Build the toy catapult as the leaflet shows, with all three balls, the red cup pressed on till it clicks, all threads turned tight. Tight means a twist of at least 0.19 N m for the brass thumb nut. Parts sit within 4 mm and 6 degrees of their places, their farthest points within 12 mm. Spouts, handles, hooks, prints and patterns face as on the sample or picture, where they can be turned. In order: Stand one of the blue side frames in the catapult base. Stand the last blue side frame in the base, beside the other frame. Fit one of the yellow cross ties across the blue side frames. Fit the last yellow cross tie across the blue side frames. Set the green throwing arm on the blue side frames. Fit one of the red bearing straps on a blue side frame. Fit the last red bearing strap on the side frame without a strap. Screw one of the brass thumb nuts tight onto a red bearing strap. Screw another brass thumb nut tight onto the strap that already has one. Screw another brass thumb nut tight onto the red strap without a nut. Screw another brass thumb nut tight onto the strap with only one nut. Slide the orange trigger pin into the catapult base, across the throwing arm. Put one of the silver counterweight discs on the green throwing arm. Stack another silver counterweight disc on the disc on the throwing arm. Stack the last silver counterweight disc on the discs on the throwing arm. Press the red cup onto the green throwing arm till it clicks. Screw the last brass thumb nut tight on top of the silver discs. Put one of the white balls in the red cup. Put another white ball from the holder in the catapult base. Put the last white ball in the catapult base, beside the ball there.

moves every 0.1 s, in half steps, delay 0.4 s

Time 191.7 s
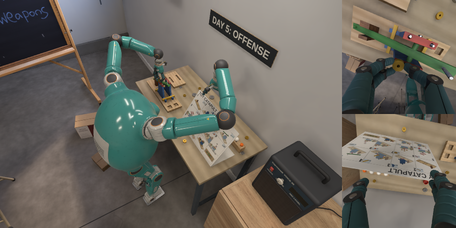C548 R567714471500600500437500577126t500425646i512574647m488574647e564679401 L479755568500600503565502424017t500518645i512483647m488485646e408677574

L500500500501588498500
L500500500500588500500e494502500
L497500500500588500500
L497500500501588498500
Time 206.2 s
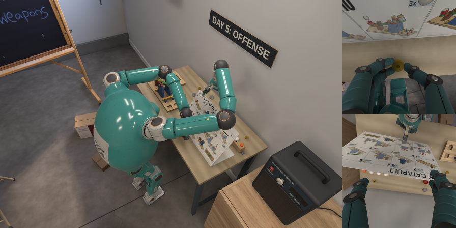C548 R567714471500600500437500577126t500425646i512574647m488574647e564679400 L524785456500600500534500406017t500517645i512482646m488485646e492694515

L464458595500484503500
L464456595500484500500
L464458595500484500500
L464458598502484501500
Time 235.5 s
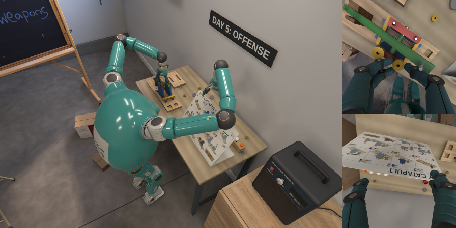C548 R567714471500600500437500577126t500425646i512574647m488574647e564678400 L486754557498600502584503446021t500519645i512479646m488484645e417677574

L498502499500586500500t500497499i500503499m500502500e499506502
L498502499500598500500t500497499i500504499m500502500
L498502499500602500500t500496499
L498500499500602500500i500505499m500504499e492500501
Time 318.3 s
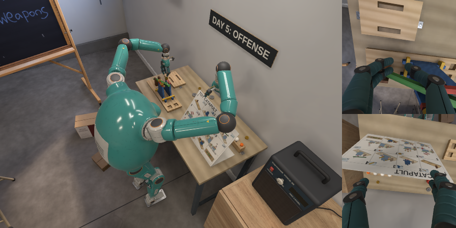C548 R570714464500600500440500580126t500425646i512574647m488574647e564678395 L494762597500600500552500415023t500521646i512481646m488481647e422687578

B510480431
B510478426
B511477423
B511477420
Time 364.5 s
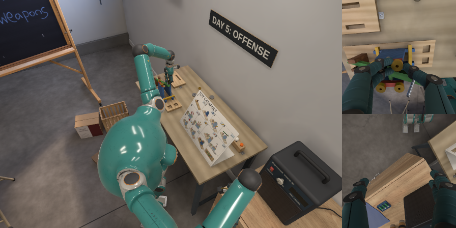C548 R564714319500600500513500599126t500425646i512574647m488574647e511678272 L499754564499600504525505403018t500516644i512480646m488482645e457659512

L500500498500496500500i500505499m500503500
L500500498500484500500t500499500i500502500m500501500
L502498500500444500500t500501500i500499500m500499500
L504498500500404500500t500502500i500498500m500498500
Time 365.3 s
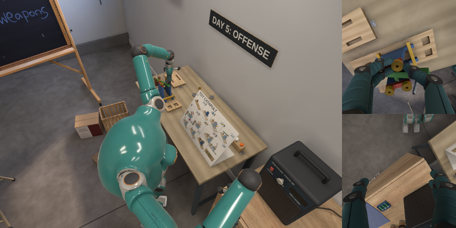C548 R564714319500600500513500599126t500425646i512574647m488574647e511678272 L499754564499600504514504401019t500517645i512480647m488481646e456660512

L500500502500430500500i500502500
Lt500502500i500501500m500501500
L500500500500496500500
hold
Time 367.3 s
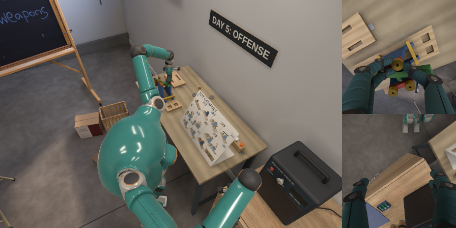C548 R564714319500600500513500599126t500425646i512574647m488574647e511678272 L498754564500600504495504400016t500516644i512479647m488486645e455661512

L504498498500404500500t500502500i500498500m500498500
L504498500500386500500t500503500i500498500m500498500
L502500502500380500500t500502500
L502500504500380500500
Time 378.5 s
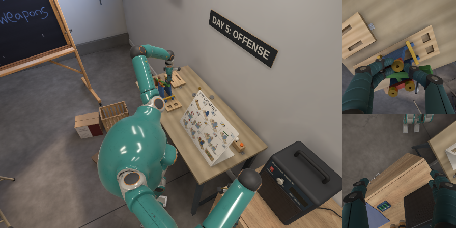C548 R564714319500600500513500599126t500425646i512574647m488574647e511678272 L499755564500600505496505400018t500517644i512481646m488483646e454662513

L502500502500380500500m500502499
L502500502500390500500
L500500502500432500500
L500500500502474500500m500501500
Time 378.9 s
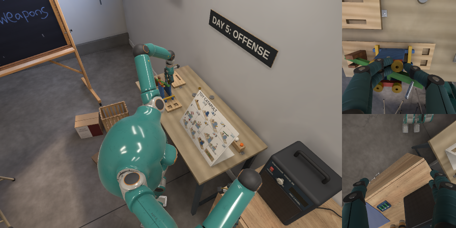C548 R564714319500600500513500599126t500425646i512574647m488574647e511678272 L499755564498600504554504416022t500519644i512480646m488480646e460658512

hold
hold
hold
L500500500498510500500t500499501i500504500m500503501
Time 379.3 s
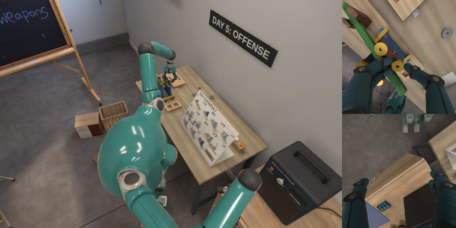C548 R564714319500600500513500599126t500425646i512574647m488574647e511678272 L499754564497600502596504474022t500519644i512479646m488480645e467656511

L500500500498524500500
L500502498500560500500t500501501i500501500m500500501
L500504498500596500500t500498499i500502499m500500499
L500502498500612500500t500494497i500505498m500503498
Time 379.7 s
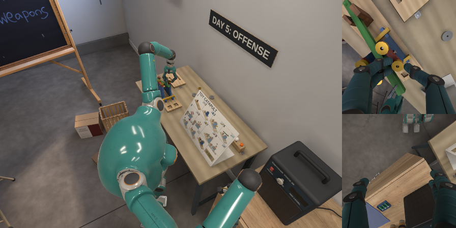C548 R564714319500600500513500599126t500425646i512574647m488574647e511678272 L499754564497600502597504476022t500519644i512479646m488480646e467655511

L498500498500614500500t500491496i500508497m500506497e456520507
L498500498498616500500t500494498i500507498m500504499
L498500500498610500500t500498500i500507498m500500501
L500500500500570500500t500497500i500508498m500500501
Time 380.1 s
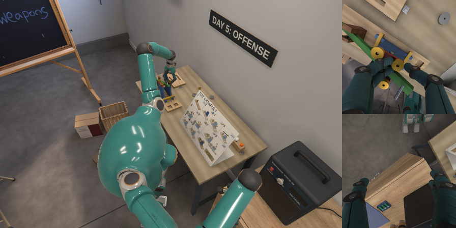C548 R564714319500600500513500599126t500425646i512574647m488574647e511678272 L499755564497600503578504437021t500519645i512480647m488482646e463657511

Lt500496499m500501500
L502500498t500494498i500509497m500503499
Li500510497m500504499
Lt500495498i500508498m500503499
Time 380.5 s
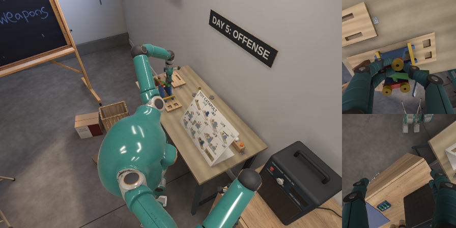C548 R564714319500600500513500599126t500425646i512574647m488574647e511678272 L499755564500600504506504400017t500516644i512480647m488485645e455661513

L502500498500496500500t500499500i500503500m500501500
L502500498500484500500t500501500i500499500m500498500
L502498498500446500500t500503500i500498500m500497500
L504498500500406500500
L502500502500388500500
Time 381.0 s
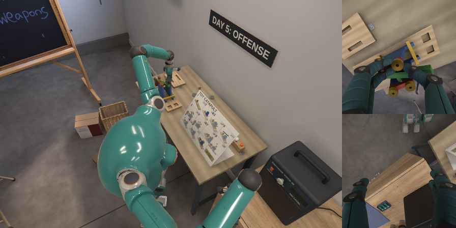C548 R564714319500600500513500599126t500425646i512574647m488574647e511678272 L499755564500600504495504400016t500516644i512479647m488485645e454662513

L502500502500384498500i500501500
L502500502502386498500
L500500502500394500500
L500500502500432500500
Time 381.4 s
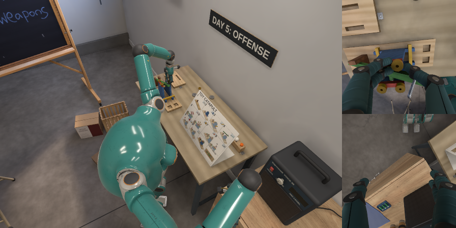C548 R564714319500600500513500599126t500425646i512574647m488574647e511678272 L499755564498600504542504410022t500519644i512477647m488481646e458659512

L500500500500476500500t500501500m500499500
L500500500
hold
L500500500
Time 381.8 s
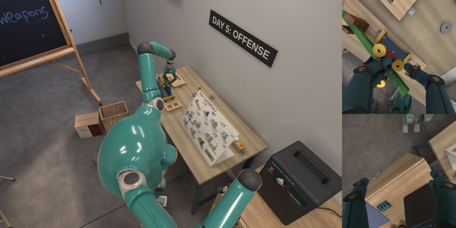C548 R564714319500600500513500599126t500425646i512574647m488574647e511678272 L499754564497600502594503467022t500519644i512478647m488482645e466656511

hold
L500500500500504500500t500497501i500505500m500502501
L500500500500512500500
L500500498500534500500t500498501m500503501e484508502
L500502498500572500500t500499499i500502499m500499500
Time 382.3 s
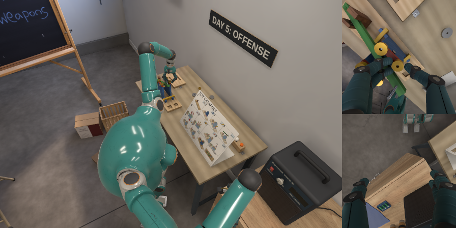C548 R564714319500600500513500599126t500425646i512574647m488574647e511678272 L499754564497600502596503471023t500520644i512478647m488481645e467655511

L500502498500600500500t500496498i500505498m500501499
L498500498500610500500t500494497i500506497m500502498
L498500498500612500500i500507498m500503499
L498500498500612502500i500507498m500503499
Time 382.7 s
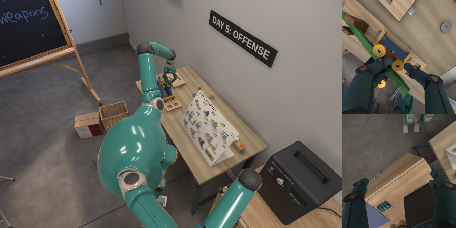C548 R564714319500600500513500599126t500425646i512574647m488574647e511678272 L499755564497600502588504453020t500518646i512480647m488483646e465656511

L500498500500590502500t500494498i500508498m500504499
L500500500498548500500m500505499
L500500500
Lt500493498i500509497
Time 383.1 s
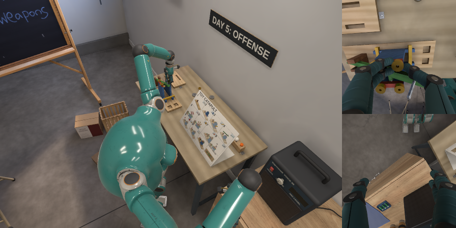C548 R564714319500600500513500599126t500425646i512574647m488574647e511678272 L499755564499600504526504404018t500517644i512481647m488483646e458659512

hold
L500500498500498500500t500496499i500505499m500503499
L500500498500494500500t500500499i500501500m500501500
L502500500500472500500t500502500i500499500m500499500
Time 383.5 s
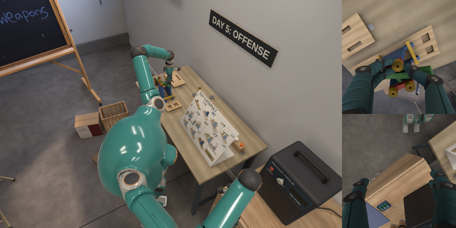C548 R564714319500600500513500599126t500425646i512574647m488574647e511679272 L499755564500600504495504400017t500517644i512481647m488483646e455662513

L504498500500430500500t500502500i500498500m500498500
L504498500500398500500e528484497
L502500500502386500500
L502500502502384500500
L500500502500386500500
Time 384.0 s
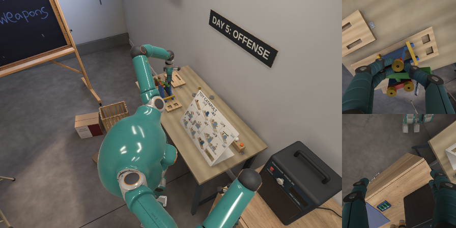C548 R564714319500600500513500599126t500425646i512574647m488574647e511679272 L499755564500600504504504400019t500518645i512481647m488482646e455661512

L500500502500406500500
L500500502500450500500
hold
hold
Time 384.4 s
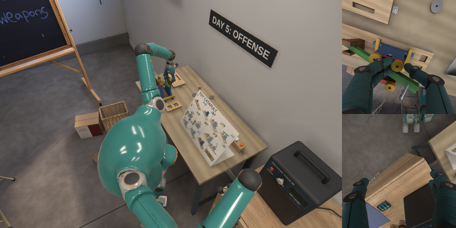C548 R564714319500600500513500599126t500425646i512574647m488574647e511678272 L499754564497600503575504434022t500519645i512479647m488480646e462657511

L500502498500510500500t500499501i500504500m500503501
L500502498500524500500t500499500i500503499m500501500
L500502498500558500500t500495499i500506498m500504499
L500502498500592500500t500491497i500508497m500506498
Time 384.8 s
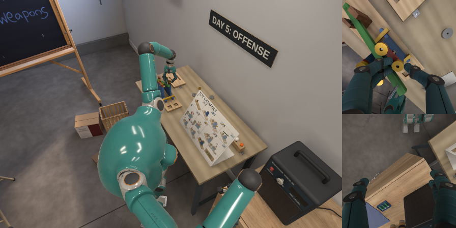C548 R564714319500600500513500599126t500425646i512574647m488574647e511678272 L499754565497600502596504471023t500519645i512479647m488480646e467656511

L498502500500608500500t500490496i500510497m500507498
L498500498500610500500t500492497
L498500498498612500500t500494498i500508498m500504499e458524507
L498500500498604500500
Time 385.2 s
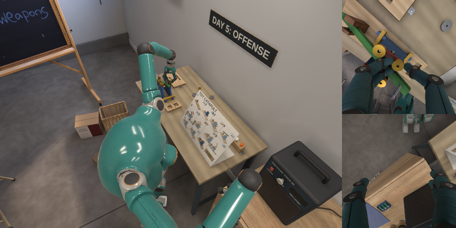C548 R564714319500600500513500599126t500425646i512574647m488574647e511679272 L499754564497600502587504451020t500518645i512481647m488482646e465656511

L500500500500566500500
hold
hold
hold
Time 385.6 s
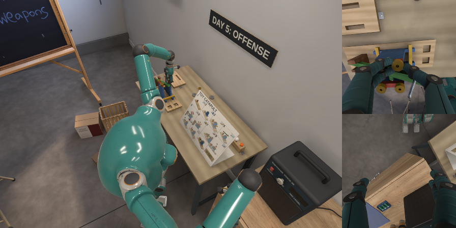C548 R564714319500600500513500599126t500425646i512574647m488574647e511678272 L499755564499600504524504403017t500516644i512481646m488483646e457660512

L500500498500496500500t500495498i500507498
L500500498500484500500t500498500i500502500m500501500
L502500500500446500500t500501500i500499500m500499500
L504500500500408500500t500502500i500498500m500498500
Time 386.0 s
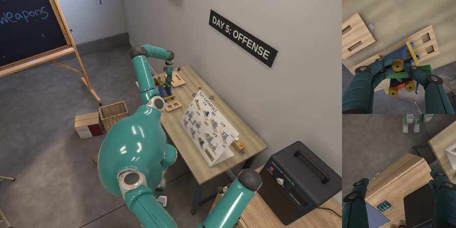C548 R564714319500600500513500599126t500425646i512574647m488574647e511678272 L499755564500600505495505400017t500516645i512481647m488483646e454662513

L502500502500390500500t500502500i500498500m500498500
L502500502500384498500
L502500502502386498500
L500500502500392500500
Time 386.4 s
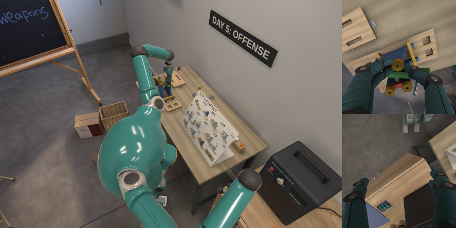C548 R564714319500600500513500599126t500425646i512574647m488574647e511678272 L499755564499600504513504401019t500517645i512481647m488482646e456661512

L500500502500432500500m500501500
L500502500500476500500
hold
L500500500500500500500m500502499
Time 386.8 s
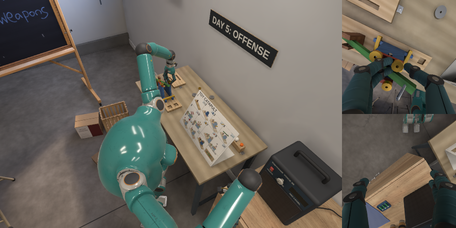C548 R564714319500600500513500599126t500425646i512574647m488574647e511678272 L499755564498600503583504444022t500519645i512479647m488480646e464657511

hold
Lm500502499
Lm500503499
L500502498500504500500t500498501i500505500m500504501
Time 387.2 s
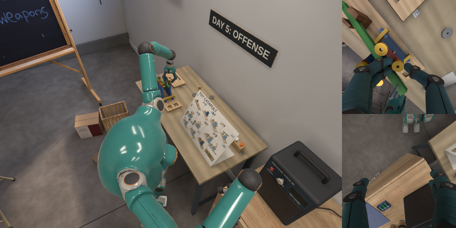C548 R564714319500600500513500599126t500425646i512574647m488574647e511678272 L499755564497600502596504471023t500519645i512479647m488479646e467656511

L500502498500510500500m500503501
L500502498500530500500m500504501
L500502498500570500500t500497498i500503498m500501499e470512505
L500502498500600500500t500492496i500506497m500503498
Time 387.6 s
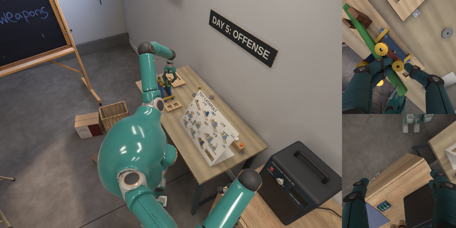C548 R564714319500600500513500599126t500425646i512574647m488574647e511678272 L499754565497600502596504471023t500519645i512479647m488480646e467656511

L500502500498612500500t500491496i500508497
L498500498498610500500i500509497m500503499
L498500498500612500500t500494498i500508498m500502500
L498500498500594500500
